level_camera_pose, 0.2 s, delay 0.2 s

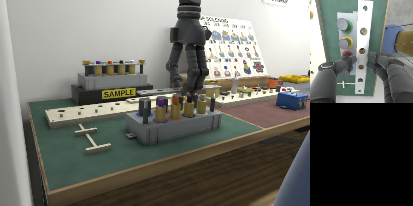R 83 127 609, -1 100 -1, 51 0 -86, 26, tips 0 -24 176, 15 25 177, -15 25 177. Base. Camera 268, 1 28 96, 100 -4 0
R521532402499600499551500414026t500500500i500500500m500500500 B500500500

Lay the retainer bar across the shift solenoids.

R522534403500600499552500415012t500518493i500486495m500486495
